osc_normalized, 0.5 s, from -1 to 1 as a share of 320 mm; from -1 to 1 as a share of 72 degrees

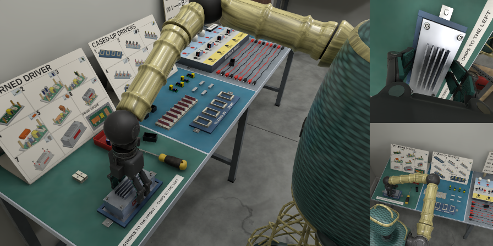R 587 244 42, -1 0 -100, -100 3 1, 82. Base. Camera 197 647 726, 37 -69 -62, -87 -49 3

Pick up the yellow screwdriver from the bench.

[-0.031, -0.159, 0.138, 0.002, -0.003, 0.361, -0.36, 0.000, 0.000, 0.000]
